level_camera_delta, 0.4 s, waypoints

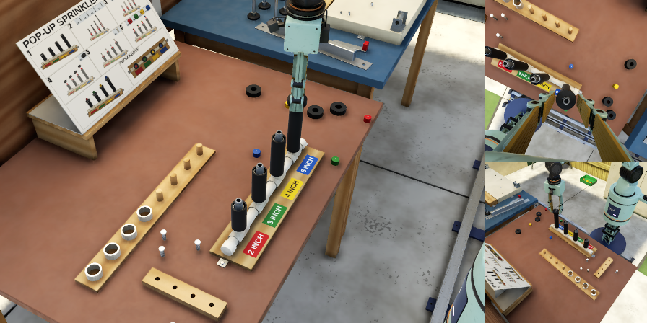R 146 867 1157, 0 100 0, 16 0 99, 60. Camera 1109, 0 69 72, 100 0 0

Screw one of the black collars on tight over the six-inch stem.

R500499500500425500500
